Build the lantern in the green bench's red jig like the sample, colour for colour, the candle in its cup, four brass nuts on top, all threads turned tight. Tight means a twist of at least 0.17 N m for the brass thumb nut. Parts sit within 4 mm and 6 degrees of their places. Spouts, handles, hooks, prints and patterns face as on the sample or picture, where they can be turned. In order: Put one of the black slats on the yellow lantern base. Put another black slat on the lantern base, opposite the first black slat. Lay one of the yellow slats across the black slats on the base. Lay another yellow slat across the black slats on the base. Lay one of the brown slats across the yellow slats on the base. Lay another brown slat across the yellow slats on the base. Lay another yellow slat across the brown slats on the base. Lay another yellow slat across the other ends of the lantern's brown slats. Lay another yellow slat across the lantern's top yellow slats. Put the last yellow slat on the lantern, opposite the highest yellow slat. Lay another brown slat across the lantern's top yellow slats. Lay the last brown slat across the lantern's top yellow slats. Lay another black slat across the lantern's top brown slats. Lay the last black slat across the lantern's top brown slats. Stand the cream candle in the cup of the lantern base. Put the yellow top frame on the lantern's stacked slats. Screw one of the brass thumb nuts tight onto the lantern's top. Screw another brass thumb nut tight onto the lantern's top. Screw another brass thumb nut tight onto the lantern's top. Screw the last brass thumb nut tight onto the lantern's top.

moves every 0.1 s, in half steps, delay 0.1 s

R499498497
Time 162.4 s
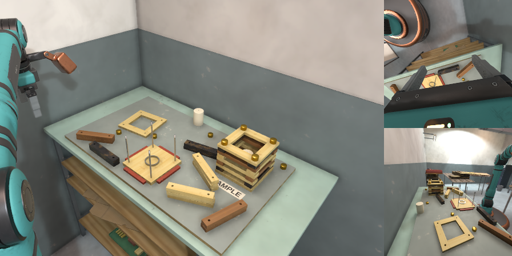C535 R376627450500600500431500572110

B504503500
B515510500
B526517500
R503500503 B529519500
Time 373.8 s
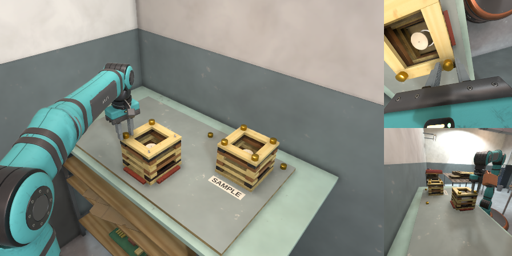C535 R445663463500600500437500422034

R501496498499372502500
R501496498499372502500
R501498498500372500500
R499498497500372500500
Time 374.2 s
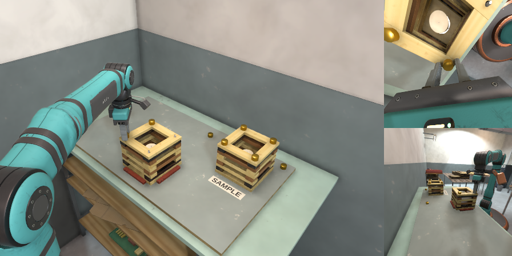C535 R445663464500600500513500401034

R499498497500374500500
R499498497498384499500
R499498497498400499500
R499498496500436500500
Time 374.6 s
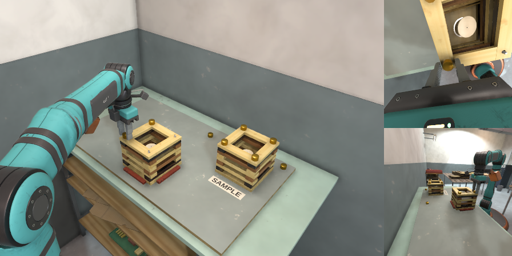C535 R445663464500600500585500447034

R501498496500470500500
R501496496
R501496498500500500466
hold
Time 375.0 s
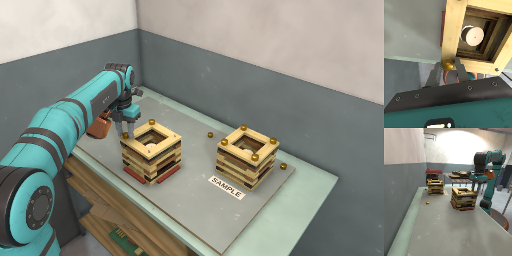C535 R445663463500600500594500466034

hold
hold
hold
hold
R499498497500534500500
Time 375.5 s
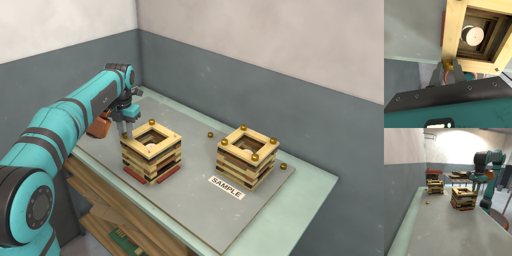C535 R445663464500600500594500465023

R499498497500568500500
R499498497500598500500
R499498497500612500500
R501498498500620500500
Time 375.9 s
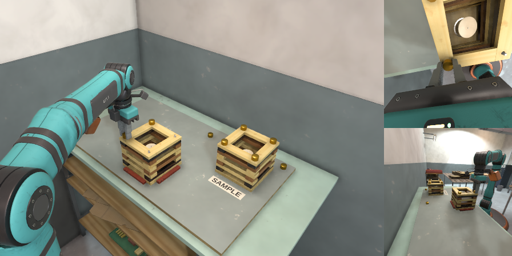C535 R445663463499600500570500429023

R501498498500624500500
R499498497500624500500
R499498497500622500500
R499498497500622500500
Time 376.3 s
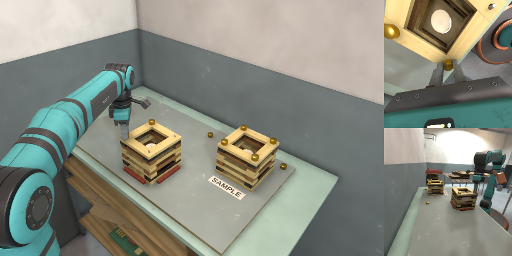C535 R445663463500600500490500401023

R499498497500622500500
R499498497500624500500
R501498498500624500500
R501498498500624500500
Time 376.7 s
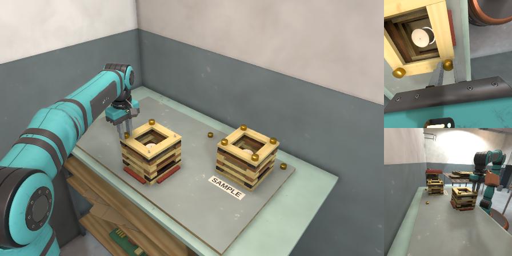C535 R445663463500600501429500430023

R501498498500622500500
R501498498500622500500
R501498498500622500500
R501496498500624500500
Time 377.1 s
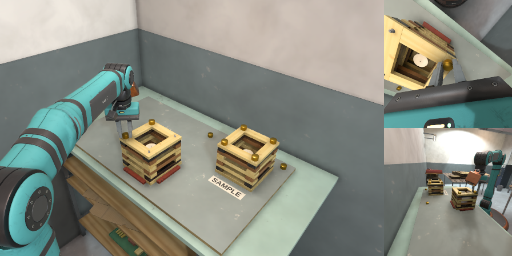C535 R445663463500600500400500500023

R501496498500624500500
R501496498500624500500
R501496498500622500500
R501496498500622500500
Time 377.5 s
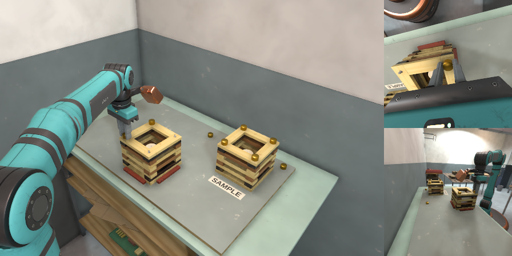C535 R445663463500600500430500571023

R501496498500622500500
R501496498500624500500
R501496498500624500500
R501496498500624500500
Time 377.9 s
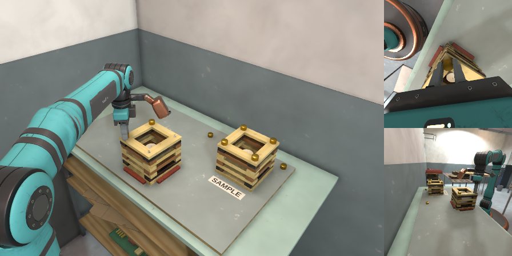C535 R445663463500600500501500600023

R501496498500618500500
R501496498500590500500
R501496498500558500511
R501496496500526500500
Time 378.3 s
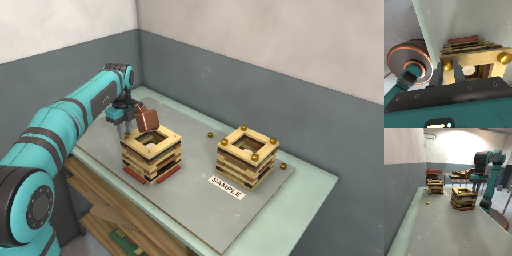C535 R445663463500600500563500578023

hold
hold
R501498498500494500500
R501498498500466500500
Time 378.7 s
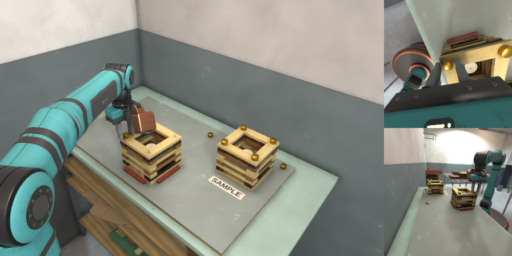C535 R445663463500600500568500573034

R499498497500432500500
R499498497500400500500
R499496497502382501500
R501496498502374501500
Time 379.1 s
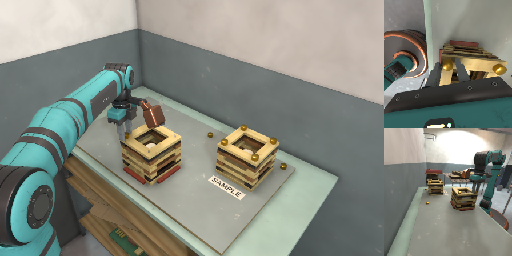C535 R445663464500600499529501596034

R501496496502372501500
R499498496500372500500
R499498496500372500500
R499498497502372501500
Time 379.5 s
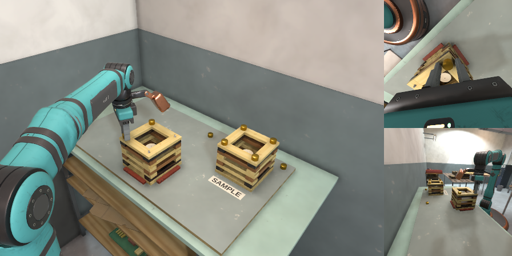C535 R445663463500600499450501587034

R501498498502372501500
R501498498502372501500
R501498498502372501500
R499496497500374500500
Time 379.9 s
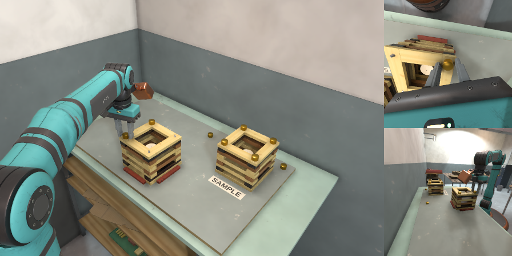C535 R445663464500600500403500523034

R499496496500374500500
R499496496500372500500
R501498496499372502500
R501498498499372502500
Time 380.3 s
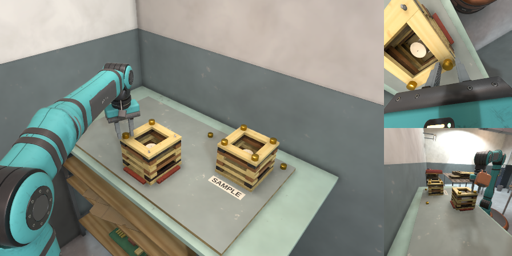C535 R445663463501600500416501445034

R501498498499372502500
R501498498500372500500
R501496498500372500500
R499498497500372500500
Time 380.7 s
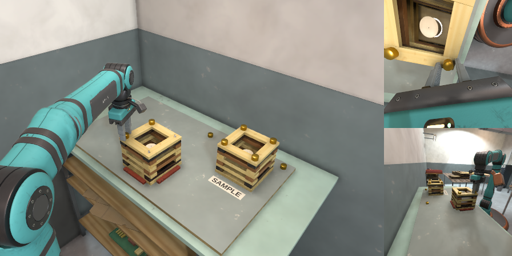C535 R445663463500600500483500402034

R499498497499372502500
R499498497499372502500
R501496498500374500500
R501496498500384500500
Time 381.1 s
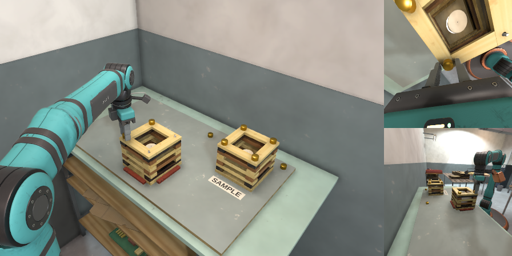C535 R445663464499600500560500420034

R501498496500400500500
R499498496498436499500
hold
R499496497
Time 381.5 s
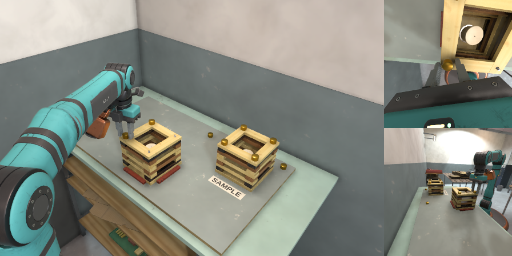C535 R445663463500600500594500465034

R501498498500500500466
R501498498
hold
hold
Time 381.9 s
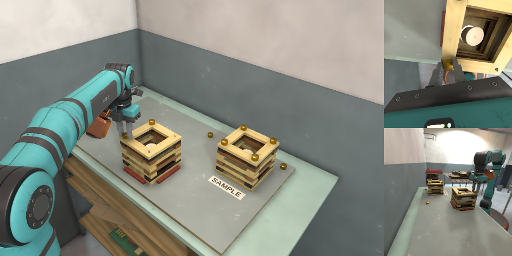C535 R445663463500600499594500465024

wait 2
R501498498500532500500
R501498498500568500500
R499498497500598500500
R499498497500614500500
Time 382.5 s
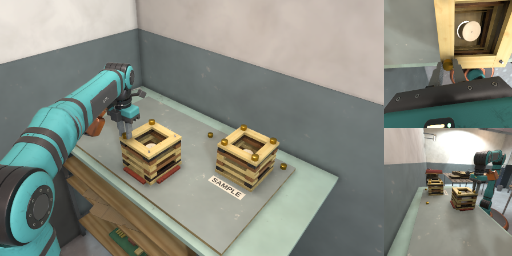C535 R445663463500600499582500442024

R499498497501620498500
R501498498501622498500
R501498498501622498500
R501498498501624498500
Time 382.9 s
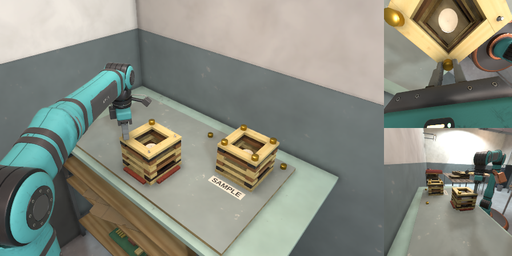C535 R445663463499600500519500402024

R501498498501624498500
R501498498500624500500
R501496498500622500500
R501496498500622500500
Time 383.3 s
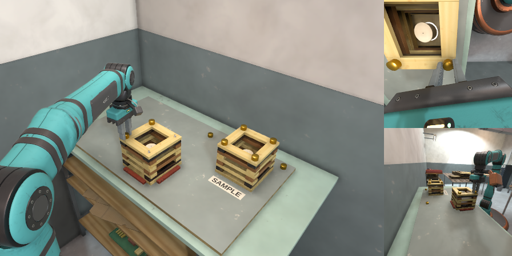C535 R445663463499600500444500417024

R501496498498622499500
R501496498498624499500
R501496498498624499500
R501496498498622499500
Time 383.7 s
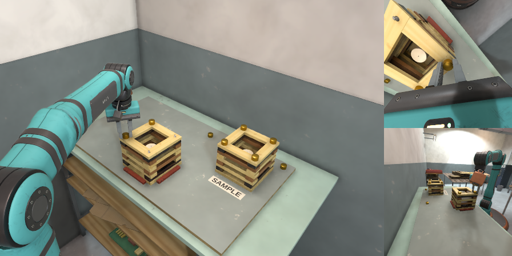C535 R445663463500600501400500491024

R501496498500622500500
R501496498500622500500
R501496498500624500500
R501496498500624500500
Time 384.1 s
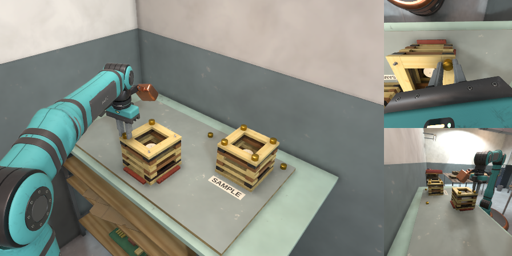C535 R445663463500600501417500556024

R501496498500624500500
R501496498500622500500
R501496498500622500500
R501496498500622500500
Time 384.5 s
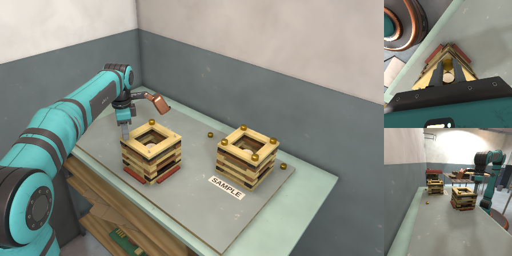C535 R445663463501600500491500600024

R501496498500624500500
R501496498500618500500
R501496498500590500500
R501496498500558500510
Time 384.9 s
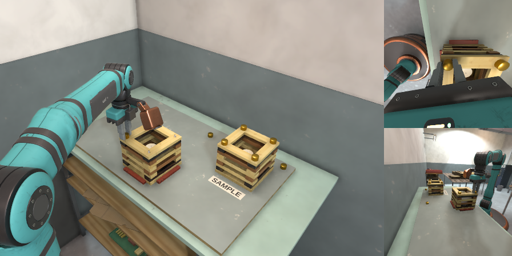C535 R445663463500600500554500584024

R501496498500528500500
hold
hold
R499498496500494500500
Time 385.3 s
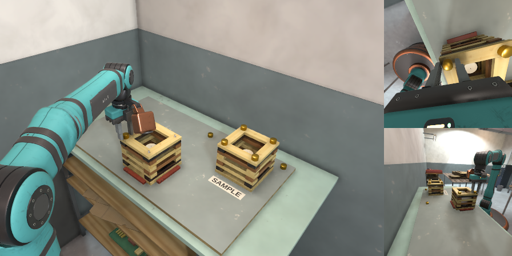C535 R445663464500600500569500573034

R499498496500466500500
R501498496500430500500
R501496498500400500500
R501496498502382501500
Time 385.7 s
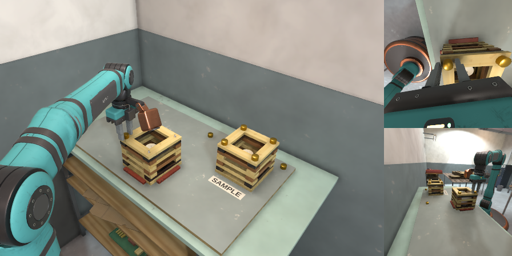C535 R445663463500600499546500589034

R499496497502374501500
R499498496500372500500
R499498497500372500500
R501498498500372500500
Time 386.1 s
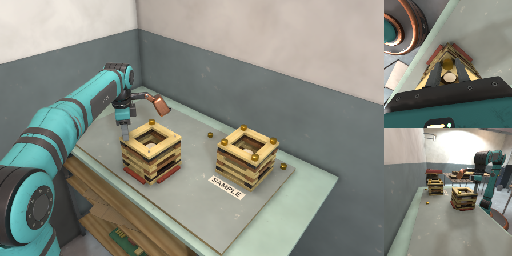C535 R445663463500600500469501595034

R501498498502372501500
R501498496502372501500
R499496496502372501500
R499496497500372500500
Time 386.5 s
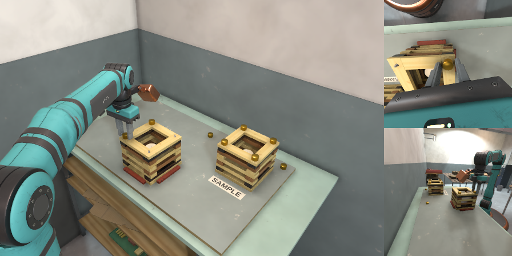C535 R445663464500600500410500543034

R499496497500372500500
R501498498500372500500
R501498496499372502500
R501498496499372502500
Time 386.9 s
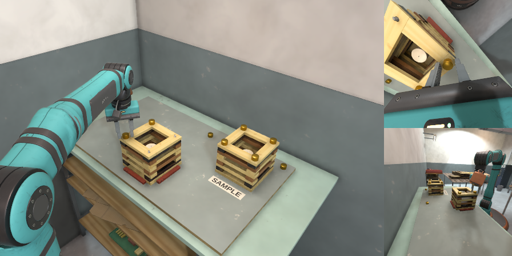C535 R445663464501600500407501463034

R501498498499372502500
R499498497500372500500
R499496497500374500500
R499496497499374502500
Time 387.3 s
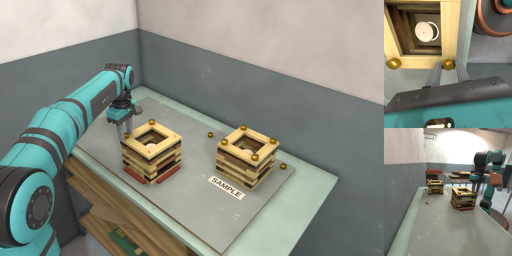C535 R445663463500600500463500407034

R501496498499372502500
R501498498499372502500
R501498496500372500500
R499498496500374500500
